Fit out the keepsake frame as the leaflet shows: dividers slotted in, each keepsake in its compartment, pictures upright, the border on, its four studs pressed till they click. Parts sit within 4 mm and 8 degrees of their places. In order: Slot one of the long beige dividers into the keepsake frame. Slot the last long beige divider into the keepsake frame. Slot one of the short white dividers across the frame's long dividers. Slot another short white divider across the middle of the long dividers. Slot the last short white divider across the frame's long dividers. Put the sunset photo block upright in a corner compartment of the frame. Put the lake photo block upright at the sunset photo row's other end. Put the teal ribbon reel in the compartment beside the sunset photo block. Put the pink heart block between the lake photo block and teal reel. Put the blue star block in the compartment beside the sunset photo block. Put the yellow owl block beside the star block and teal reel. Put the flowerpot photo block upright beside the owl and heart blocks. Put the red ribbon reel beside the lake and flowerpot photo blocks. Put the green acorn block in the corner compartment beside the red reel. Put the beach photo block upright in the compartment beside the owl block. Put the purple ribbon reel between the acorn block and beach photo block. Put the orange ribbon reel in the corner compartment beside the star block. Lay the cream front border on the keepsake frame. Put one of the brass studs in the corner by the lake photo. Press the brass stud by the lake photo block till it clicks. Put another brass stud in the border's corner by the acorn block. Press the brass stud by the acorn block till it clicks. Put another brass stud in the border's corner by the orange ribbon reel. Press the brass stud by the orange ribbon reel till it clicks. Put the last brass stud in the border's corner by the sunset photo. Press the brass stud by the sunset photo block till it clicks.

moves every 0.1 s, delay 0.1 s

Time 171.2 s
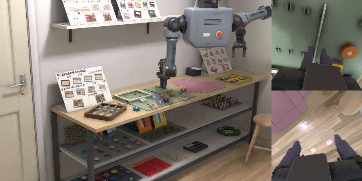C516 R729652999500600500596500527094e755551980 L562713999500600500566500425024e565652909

L511512510
L509513508
L505512505
L502511501
L501509500500500500476
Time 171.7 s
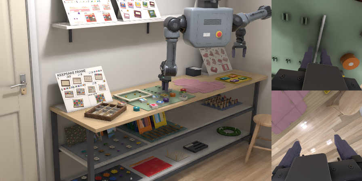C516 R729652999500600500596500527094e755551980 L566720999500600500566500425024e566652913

L500507500
L500504500
hold
hold
hold
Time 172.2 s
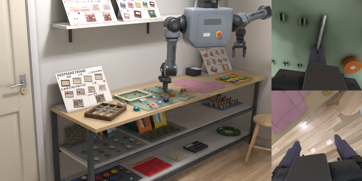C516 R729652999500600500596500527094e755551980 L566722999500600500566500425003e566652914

L499491500
L499481500
L497470498500499500500
L492464493500497500500
L480472483500492500500
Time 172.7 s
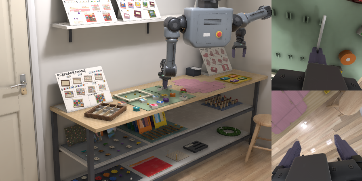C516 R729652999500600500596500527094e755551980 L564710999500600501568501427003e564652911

L468484472499487500500
L458494462499483500500
L454499458500481500500e498498467
L452500456499480501500e500497469
L452500456499480501500e505497472
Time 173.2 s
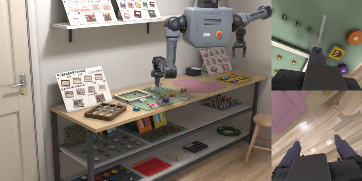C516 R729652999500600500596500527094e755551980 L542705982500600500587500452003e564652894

L453501455499480501500
L454501454499480501500
L454500454499480500500
L455500453500480500500
L456500453500480501500
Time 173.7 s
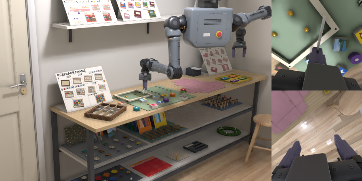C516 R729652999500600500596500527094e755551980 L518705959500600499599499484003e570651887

L456501452499480501500
L456501452499480500500
L457500452499480500500
L458500451499480500500
L458501451499481501500
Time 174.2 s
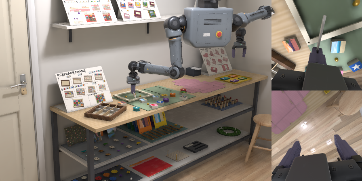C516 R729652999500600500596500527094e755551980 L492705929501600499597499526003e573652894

L459501451499481501500
L460500450499480500500
L460500449499480500500
L460500449499480500500
L461500448499480500500
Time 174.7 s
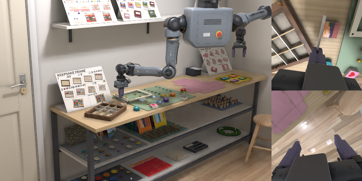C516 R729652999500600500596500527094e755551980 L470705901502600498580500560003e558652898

L461500448499480500500
L462500448499480500500
L463500447499480500500
L466500449500481500500
L469500453500483500500
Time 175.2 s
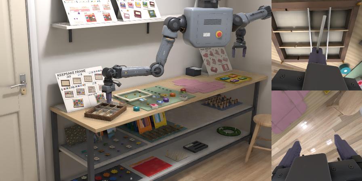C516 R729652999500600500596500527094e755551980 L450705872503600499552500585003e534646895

L477504465499488500500
L485509478499492500500
L494512491e486492501
L498511498
L500507501
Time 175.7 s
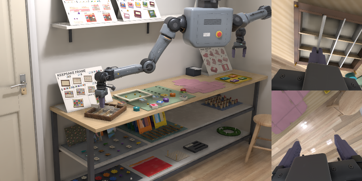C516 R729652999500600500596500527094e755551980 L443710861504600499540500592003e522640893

hold
hold
hold
L500502500
L500505500500500501500
L500506500
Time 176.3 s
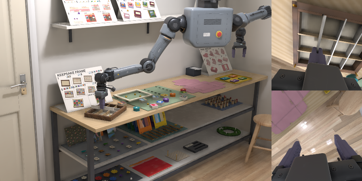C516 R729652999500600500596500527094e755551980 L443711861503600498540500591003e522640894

L501506500
L500505499
L499505499
L500505500
L499504501
